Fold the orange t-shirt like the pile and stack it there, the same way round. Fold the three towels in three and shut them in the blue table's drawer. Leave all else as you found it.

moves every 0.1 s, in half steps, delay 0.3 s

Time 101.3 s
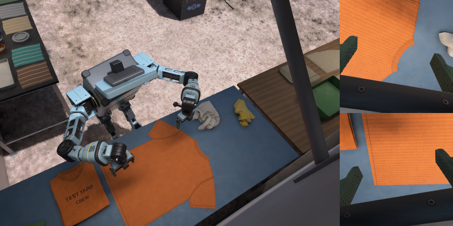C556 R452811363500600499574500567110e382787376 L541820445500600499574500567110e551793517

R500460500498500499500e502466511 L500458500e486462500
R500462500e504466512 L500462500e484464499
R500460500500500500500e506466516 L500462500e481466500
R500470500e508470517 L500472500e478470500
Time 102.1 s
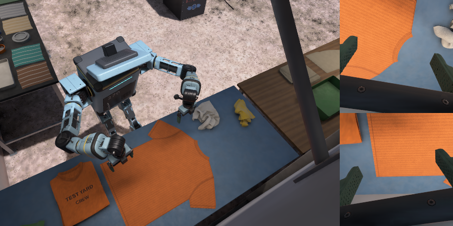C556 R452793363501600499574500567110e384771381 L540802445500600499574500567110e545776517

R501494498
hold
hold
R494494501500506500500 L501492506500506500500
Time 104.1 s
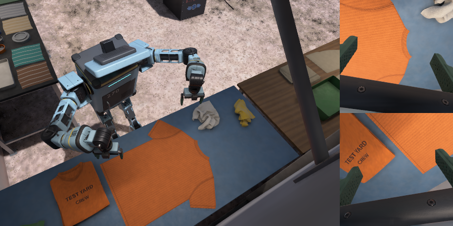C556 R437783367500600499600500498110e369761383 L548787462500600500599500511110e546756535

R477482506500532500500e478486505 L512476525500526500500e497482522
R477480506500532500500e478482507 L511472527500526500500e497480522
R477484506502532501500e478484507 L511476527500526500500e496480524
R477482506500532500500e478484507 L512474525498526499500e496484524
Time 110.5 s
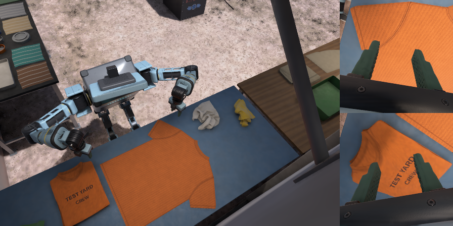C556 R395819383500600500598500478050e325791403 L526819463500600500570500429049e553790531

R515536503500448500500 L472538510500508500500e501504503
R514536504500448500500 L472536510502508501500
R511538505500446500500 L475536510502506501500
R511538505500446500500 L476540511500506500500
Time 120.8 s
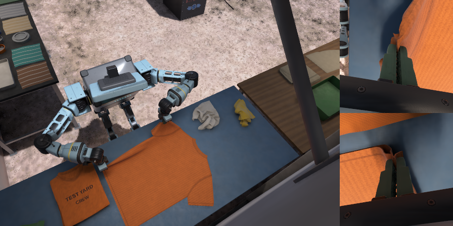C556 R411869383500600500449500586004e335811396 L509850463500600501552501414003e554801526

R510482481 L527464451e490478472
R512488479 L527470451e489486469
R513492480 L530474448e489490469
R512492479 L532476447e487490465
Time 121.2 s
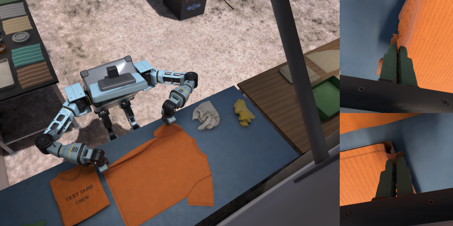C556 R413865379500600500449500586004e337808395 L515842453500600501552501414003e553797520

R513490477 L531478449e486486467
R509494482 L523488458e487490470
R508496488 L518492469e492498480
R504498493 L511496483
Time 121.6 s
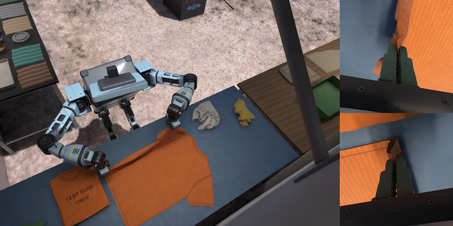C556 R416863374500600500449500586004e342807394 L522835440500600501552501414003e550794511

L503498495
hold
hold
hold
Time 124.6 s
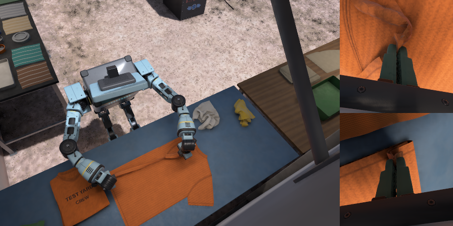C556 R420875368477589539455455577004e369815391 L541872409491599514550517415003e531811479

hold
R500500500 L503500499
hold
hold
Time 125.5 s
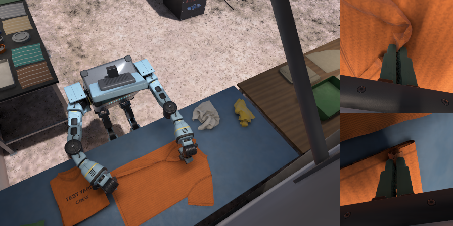C556 R421876367474587543455450574004e375817392 L543877406491598516550518415003e517816468

R511500483493500496500 L510498481487500491500
R512500479492500495500 L513498477486500493500
R513500477489500495500 L514498476486500493500
R514500476489500495500 L513500473484500492500
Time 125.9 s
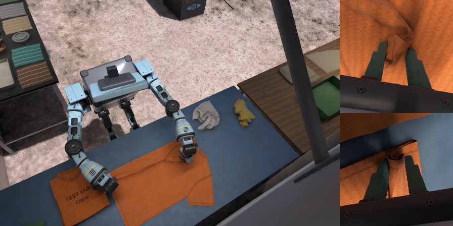C556 R421876365476588541455452575031e376817392 L544877404494599511551513415030e521816471

R515500474490500493500 L516498472484500492500
R516498472488500492500 L518496473487500491500
R516496472486500493500 L516496472487500491500
R516496472484500492500 L513494473486500493500
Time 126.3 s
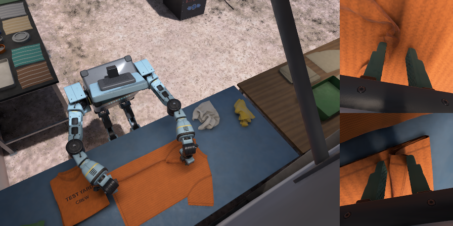C556 R424876361479591535453459579031e378816392 L547877399500600500551500414030e524815473

R517494470484500492500 L515490474486500493500
R517490470487500491500 L516488475487500491500
R516490472488500492500 L515488474488500492500
R513492477489500495500 L512490479492500495500
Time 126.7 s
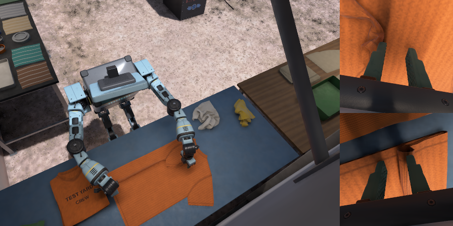C556 R428876355485595526451470582031e379815392 L550876393506599490551488415030e524815472

R508494484491500496500 L507492486493500496500
R505496492 L504496493
hold
hold
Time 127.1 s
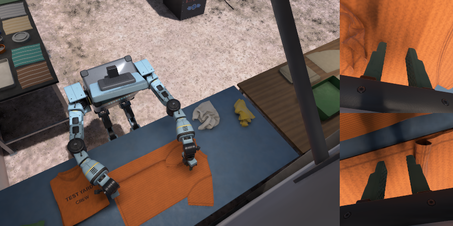C556 R431874349490598517450481584031e381814392 L553874388511598482550478416030e522814471

hold
R495490504498500499520e486486496 L502484508502500501520
R492478509497500498500 L504466519503500502500
R485462512495500497500 L509448534505500503500
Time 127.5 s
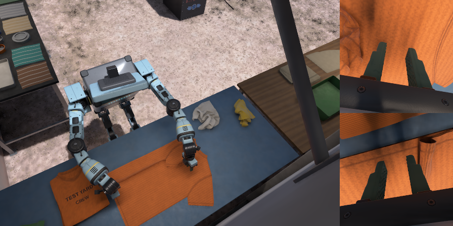C556 R432873348491599515450483585031e381813392 L554873387512597480550476416030e522814471

R482454517493500496500 L509438544507500504500e544458539
R479450517492500495500 L512432551508500505500e541452544
R479450517493500496500 L513436557508500505500
R477450516493500496500 L514444562509500504500
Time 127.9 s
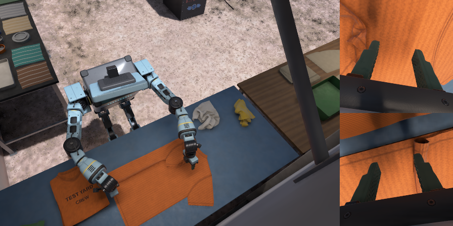C556 R430869349492599512449485585051e375810391 L555867391511598482550479416050e527811475

R477450516494500498500 L516448566509500504500
R474450514494500501500 L519452570511498502500
R474454514494500501500 L519456573510498499500
R473456511 L518460574510500499500
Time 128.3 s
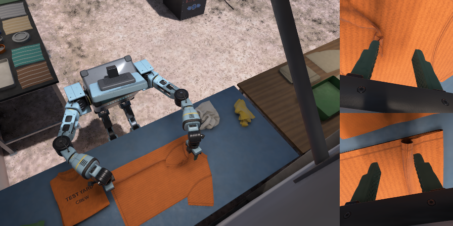C556 R425858353496600506449493586051e362805391 L557853403508599488550485415050e536802486

R472458510496500502500 L520464575510500499500
R473458508496500502500e473474508 L520468575510500499500
R473460508496500502500e472472510 L520470578510500499500
R473462508494500501500 L521476581510500499500e522486558
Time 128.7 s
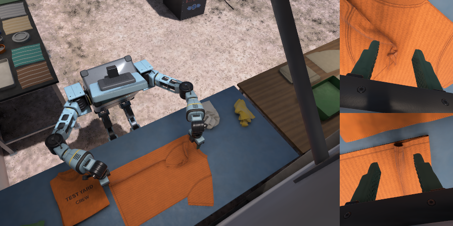C556 R419846356496600502449496586051e353799392 L562842421508600496551492414050e546796501

R472468506 L521482581510500499500e520490561
R479472503497500501500 L516484563507500500500
R483482503 L511492545
R492490502499500502500 L506498523503500499500
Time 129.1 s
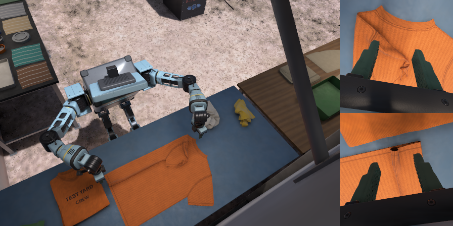C556 R414839358495600498449499586051e348795394 L566837436509600502551497414050e549794511

hold
L500500500
hold
R502504501500500500493 L498502499502500501494
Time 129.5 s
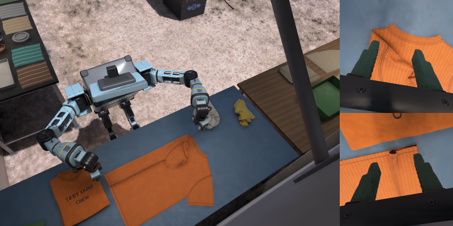C556 R410834358494600496449500586051e345794395 L568834447509599505551500414050e552793519

R507516507 L490516501501500503500
R513532513501500498500 L477534502498498503500
R521554523502500497500 L465554506497500505500
R526570529502500497500 L455570506497500505500
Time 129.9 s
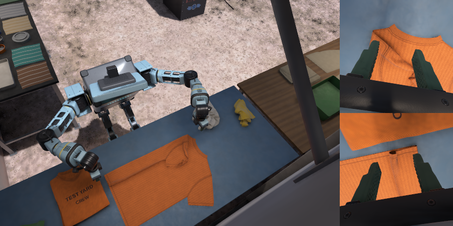C556 R410834358494600496449500586044e345794394 L568834447509599506551500414046e552793519

R523578530502500497500 L453578505497500505500e508526517
R522580529502500494500 L455580504496500507500e507524512
R518582527 L457582503496500507500
R515582524502500497500 L460582502496500507500
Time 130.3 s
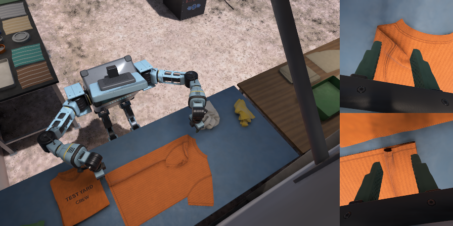C556 R414845363496600498449500586044e345799394 L561845448506600504551500414044e553798522

R512584522502500497500e498530499 L466584501
R508582520502500497500e504528498 L470582502498500503500
R505568515e500526500 L476566501
R503548509 L486548500
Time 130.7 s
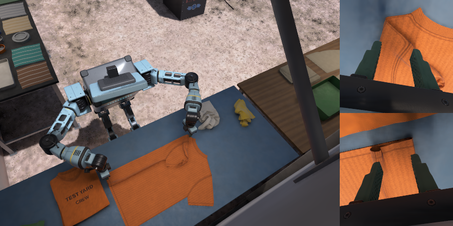C556 R418863369499600499449500586044e345807393 L551863448502600501551500414044e555805525

R502524504 L492524497
R499510502 L497510501
hold
hold
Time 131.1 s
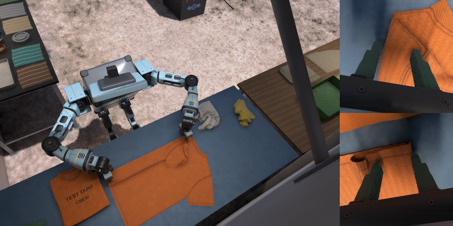C556 R419878372500600500449500586044e345812393 L546878448500600500551500414044e555810524

R500510500 L500510500
R500518500 L500518500
R500514500 L500514500
hold
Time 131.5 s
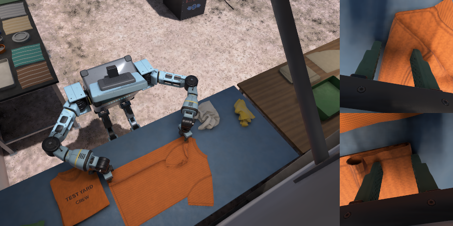C556 R419879373500600500449500586044e345813393 L546879448500600500551500414044e555811524

hold
R500504500500500500497 L500502500502500501497
hold
R500504500500500500497 L500504500500500500497
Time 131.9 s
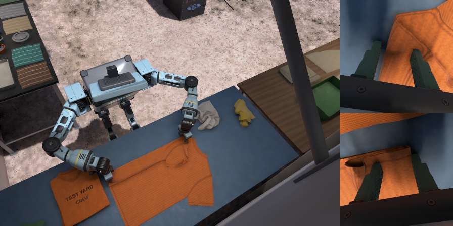C556 R419881373500600500449500586044e345814393 L546881448500600500551500414044e555812524

hold
R499504502502500501497 L500502500500500500497
hold
R500504500502500501497 L500502500502500501497
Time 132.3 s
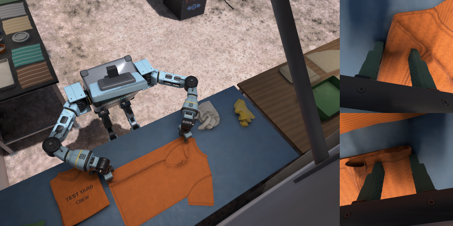C556 R419881373501600499449501586039e345814393 L546881448500600500551500414038e555812524

hold
R499504502502500501497 L500502500500500500497
hold
R500504500500500500497 L500502500502500501497
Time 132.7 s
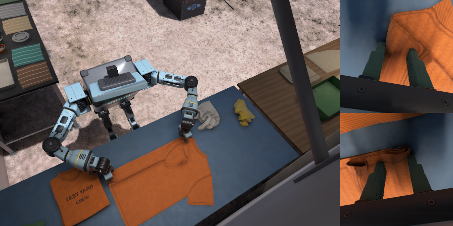C556 R419881373501600500449501586033e345814393 L546881448500600500551500414033e555812524

hold
R497504501500500500497 L500504500500500500497
hold
R500504500501500503497 L499502502500500500497
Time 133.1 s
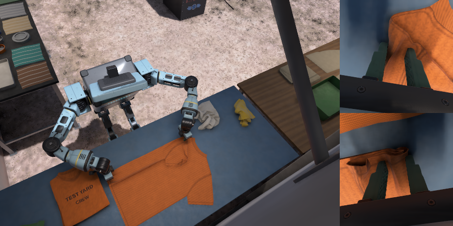C556 R420881373501600500449501586028e346814393 L546881448500600500551500414027e555812524

hold
R500504500500500500497 L500502500502500501497
hold
R498504499500500500497 L500502500500500500497
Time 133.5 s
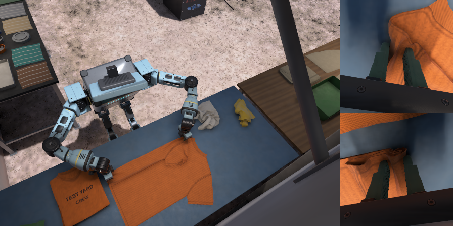C556 R419881373500600500449500586022e346814393 L546881448500600500551500414022e555812524

hold
R498504499502500501497 L503504499500500500497
hold
R500504500500500500497 L500502500502500501497
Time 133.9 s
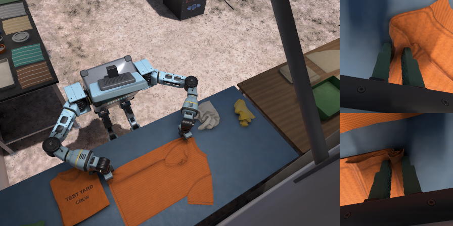C556 R419881373501600499449501586017e346814393 L546881448500600500551500414017e555812524

hold
R500504500500500500497 L500502500500500500497
hold
L500504500500500500497
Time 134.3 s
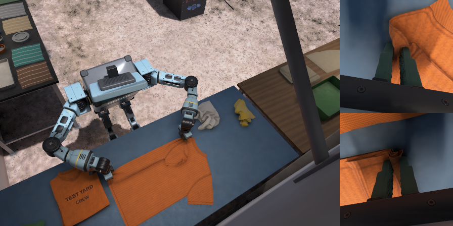C556 R419881373500600500449500586012e346814393 L546881448500600500551500414012e555812524

hold
hold
hold
hold
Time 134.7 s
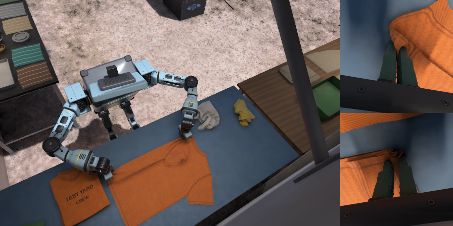C556 R420881373501600500449501586009e345814393 L546881448500600500551500414004e555812524

L502502501500500500508
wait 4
R495500508502500501497 L497498508503500499504
R488496518 L492494519
R482494531 L484494532500500500500
R475496541500500500497 L479496543
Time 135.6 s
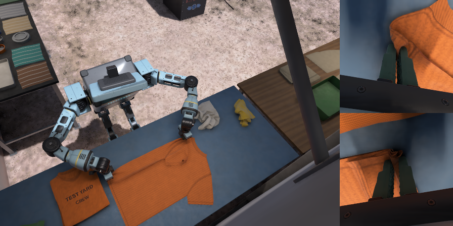C556 R420881373501600500449501586009e345814393 L546881448500600500551500414004e555812524

R473498545 L476498547e505490539
R473500545e467490510 L475500546e504492538
R473500545e469490511 L475500546
R475500546 L476500547
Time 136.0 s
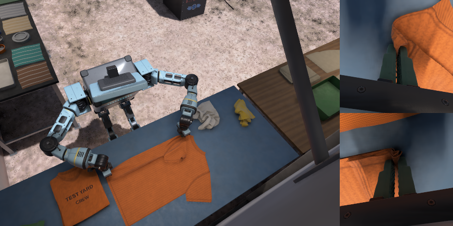C556 R416880379500600500449500586007e341813394 L543880455500600500551500414004e555812530

R474502547 L475502546
R473500545499500502500 L475500546
R473500545 L475500546
R475500546 L475502546
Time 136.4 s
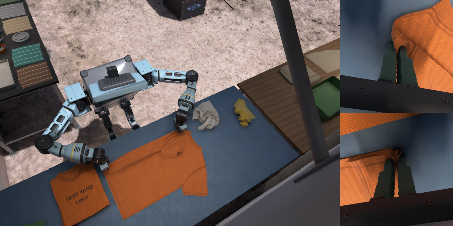C556 R410880389501600500449500586007e334813396 L537880465500600500551500414004e556811538

R473500545 L473502545
R473502545 L473500545
R473502545 L473500545
R476500544 L474500543
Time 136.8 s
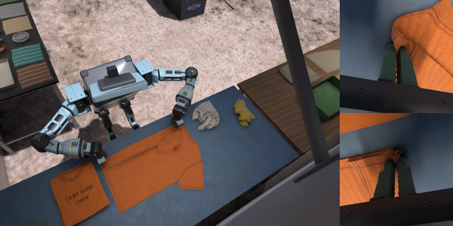C556 R404880398500600499449501586007e327813399 L531880475500600500551500414004e555811547

R480500537 L479500536
R485500526e488492507 L484500525
R492500512e491492503 L492502512
L498502503
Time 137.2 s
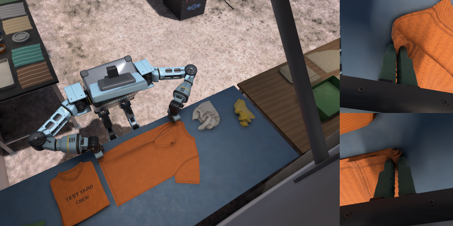C556 R398880408500600499449501586007e322814402 L525880484500600500551500414004e554812554

R500502500
hold
hold
hold
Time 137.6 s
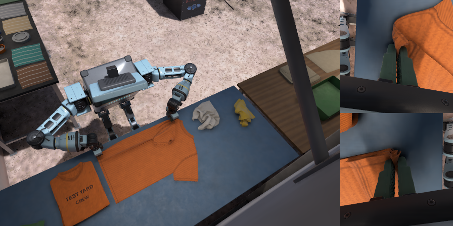C556 R396880411500600500449500586007e320813403 L523880487500600500551500414004e554812557

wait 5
R500504500 L500504500
R500506500 L500508500
R500506500
hold
L502502501
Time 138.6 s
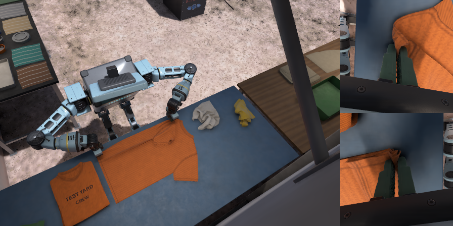C556 R396881411500600500449500586007e320813403 L523881487500600501551501414004e554812557

hold
R500504500500500500533 L500502500500500500536
hold
hold
hold
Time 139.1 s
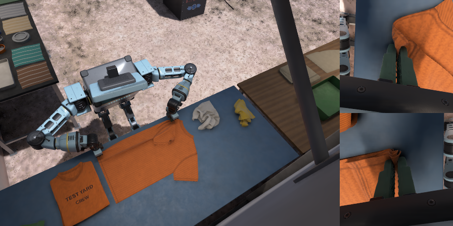C556 R396881411500600500449500586009e320813403 L523881487500600500551500414004e554813557

hold
hold
hold
hold
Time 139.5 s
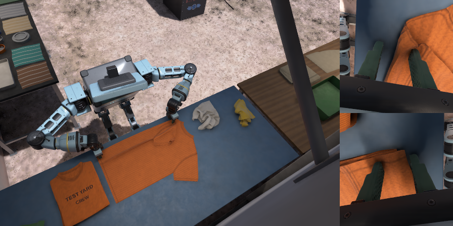C556 R396881412500600500449500586040e320813403 L523881488500600500551500414039e554813557

hold
R501484498 L501484498
R503464495 L503464495
R506440487 L508440488
R510426481 L512426482501500498500e504472486
R513422473499500502500 L516422475
R518424466 L521424468501500498500
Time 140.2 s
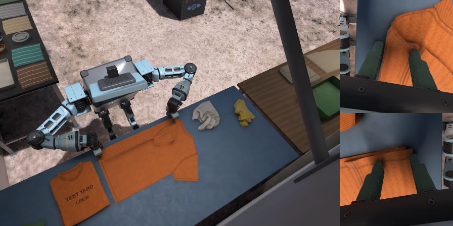C556 R397877411500600500449500586040e320812403 L523877487500600500551500414040e554812557

R522428459501500503500e526466486 L526430460502500497500
R523434450499500504500 L530434455
R525440444 L533440450502498497500
R526446443499500502500 L537446448
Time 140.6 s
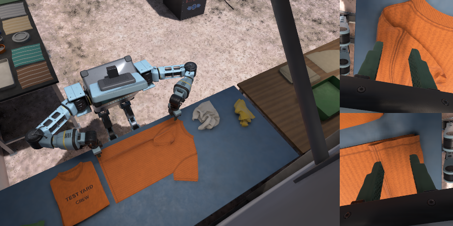C556 R399861405499600499449501586040e323807402 L527861482501600501551500414040e554806554

R528450439 L539450444501500498500
R529454438498500503500 L539454444
R524466446e535476490 L534466453501500498500
R518478462e523484494 L525478466
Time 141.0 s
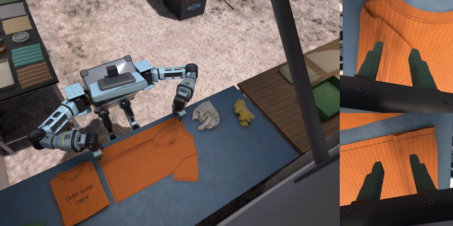C556 R405847394497600499449500586040e330801399 L534847471503600502552500414040e555801543

R508488481 L512490482499500497500
R502496494
hold
hold
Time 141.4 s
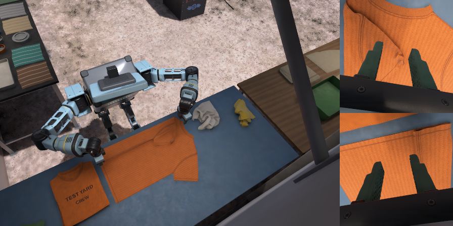C556 R410840382495600498449499586040e337797396 L542840461503600503551501414040e555798534

B501500500
B510500501
B525500501
B539500502
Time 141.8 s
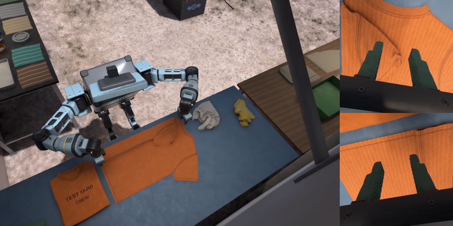C556 R410839382495600498449500586040e338797396 L542839460505600503551500414040e555797533

B548501502
B547501502
B538501502
B523500502
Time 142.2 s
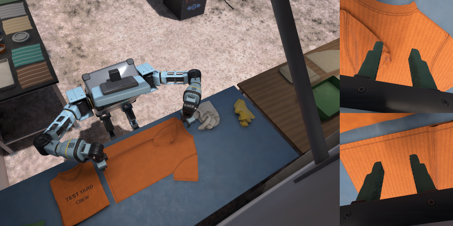C556 R417839371496600497449500586040e343797388 L548839451505600503552500415040e559797526

hold
hold
hold
hold
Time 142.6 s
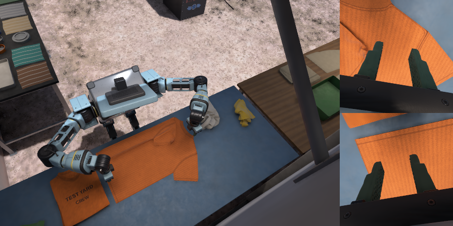C556 R426840358495600498448499586040e353797373 L557840438504600503552501415040e568797513

hold
hold
hold
R503504495 L498504484
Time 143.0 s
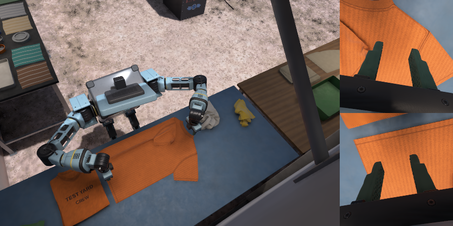C556 R425839360496600497448500586040e352797374 L556839440504600503552500415040e568797513

R507510486 L498510463
R511518476501500498500 L498516441499500502500
R513522473 L500522428
R516526472501500498500 L500526423499502502500
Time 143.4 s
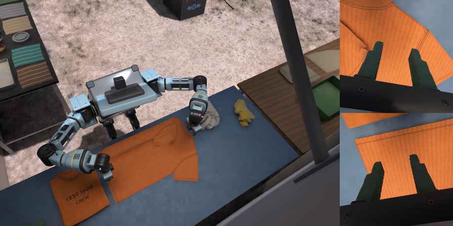C556 R426840359496600497448500586040e353797373 L556840437504600503552500415040e568797512

R516530472502500497500 L501528422498502503500
R515534474 L503532423e481504435
R515534474499500497500 L502534425497500501500
R514536476499500497500 L503534426497500501500
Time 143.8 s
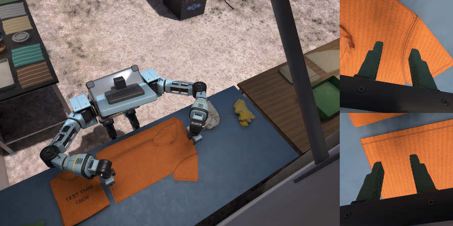C556 R429845353497600499448499586040e356799372 L556845422503600502552501414040e566798499

R514536476 L505538427496500502500
R514540476501502498500e518510495 L505540427
R514542476 L506542430499502502500
R513546477499500497500 L507546431
